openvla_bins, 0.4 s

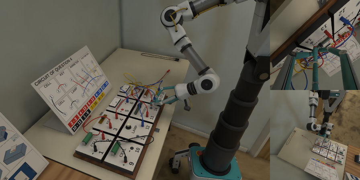R 93 57 967, -77 29 57, -62 -55 -56, 16, tips 0 3 195, 17 10 197, 19 -10 178. Base. Camera 711, 0 -80 -60

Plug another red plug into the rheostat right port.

128 129 128 133 124 134 2 128 128 128 128 128 128 128 128 128 128 128 128
